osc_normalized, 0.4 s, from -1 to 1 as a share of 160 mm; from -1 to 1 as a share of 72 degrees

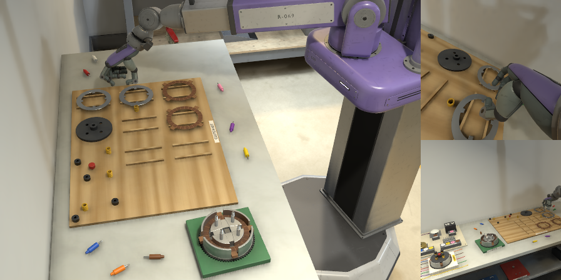R 666 -305 918, 8 21 -97, 94 -33 0, 15, tips 17 24 104, 18 71 105, 7 36 87, -9 31 78, -19 33 70. Base. Camera 977 973 1847, -32 -67 -67, -90 43 0

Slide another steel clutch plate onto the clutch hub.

[-0.001, -0.005, -0.089, 0.000, 0.002, -0.002, 0.68, 0.000, 0.000, 0.000, 0.000, 0.000, 0.000, 0.000, 0.000, 0.000, 0.000, 0.000, 0.000, 0.000, 0.000, 0.000, 0.000, 0.000, 0.000]
